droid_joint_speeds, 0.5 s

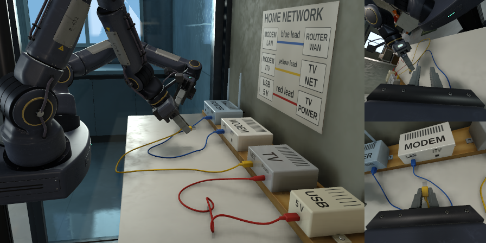R joints -34 36 -7 123 69 -28 135, 478 -47 72, 64 5 -77, -8 -99 -13, 15. L joints 32 62 45 72 -2 88 9, 478 109 108, -47 -76 -45, -20 59 -79, 24. Torso joints 461. Base. Camera 252 -972 372, 22 93 -28, 97 -22 0

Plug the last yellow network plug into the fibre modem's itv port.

[0.13, 0.22, -0.26, -0.36, 0.04, 0.19, -0.36, 1.00, -0.03, -0.11, -0.12, -0.09, 0.04, -0.02, 0.54, 0.78, 0.001, 0.000, 0.000, 0.000]
